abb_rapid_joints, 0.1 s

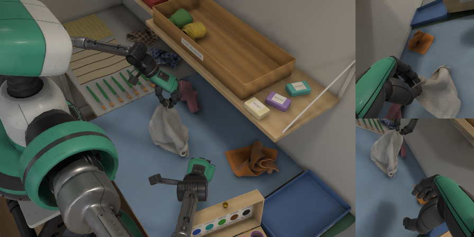R joints 16 104 -47 138 63 -12 13, 333 -232 192, 13 12 -98, 73 66 17, 52, tips 15 13 124, 21 80 125, 4 81 125, -13 81 121, -28 83 109. L joints 53 51 -62 117 59 -61 13, 436 78 202, 0 0 -100, -67 74 1, 2, tips 18 -42 123, 21 -59 125, 4 -59 125, -12 -54 122, -27 -56 109. Torso joints 348. Base. Camera -26 -653 1092, 38 55 -75, 83 -56 1
T_ROB_R: MoveAbsJ [16.1,104.1,-47.0,138.1,63.5,-11.6,12.5], vmax, fine, tool0;
T_ROB_R: g_MoveTo 52.3;
T_ROB_R: Set_thumb [15.0,13.2,124.4];
T_ROB_R: Set_index [20.9,80.4,125.2];
T_ROB_R: Set_middle [4.0,80.7,125.4];
T_ROB_R: Set_ring [-12.8,81.0,121.2];
T_ROB_R: Set_little [-27.6,83.0,109.2];
T_ROB_L: MoveAbsJ [52.5,51.1,-62.4,117.4,59.1,-60.5,12.9], vmax, fine, tool0;
T_ROB_L: g_MoveTo 2.1;
T_ROB_L: Set_thumb [17.9,-42.0,122.6];
T_ROB_L: Set_index [21.1,-59.3,125.2];
T_ROB_L: Set_middle [3.9,-58.9,124.5];
T_ROB_L: Set_ring [-12.3,-54.1,122.0];
T_ROB_L: Set_little [-27.5,-56.3,109.5];
Set_torso [348.4];
Set_base [0.0,0.0,0.0];

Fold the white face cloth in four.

T_ROB_R: MoveAbsJ [16.1,104.0,-47.0,138.1,63.4,-11.7,12.6], vmax, fine, tool0;
T_ROB_R: g_MoveTo 51.8;
T_ROB_R: Set_thumb [14.3,13.1,124.4];
T_ROB_R: Set_index [20.9,80.3,125.2];
T_ROB_R: Set_middle [4.0,80.6,125.4];
T_ROB_R: Set_ring [-12.8,81.5,121.2];
T_ROB_R: Set_little [-27.6,83.4,109.2];
T_ROB_L: MoveAbsJ [55.6,53.9,-59.6,119.5,70.0,-63.1,3.4], vmax, fine, tool0;
T_ROB_L: g_MoveTo 0.0;
T_ROB_L: Set_thumb [16.8,-52.8,118.5];
T_ROB_L: Set_index [20.9,-50.2,122.1];
T_ROB_L: Set_middle [4.2,-55.4,122.9];
T_ROB_L: Set_ring [-12.3,-54.0,122.0];
T_ROB_L: Set_little [-27.4,-57.1,109.5];
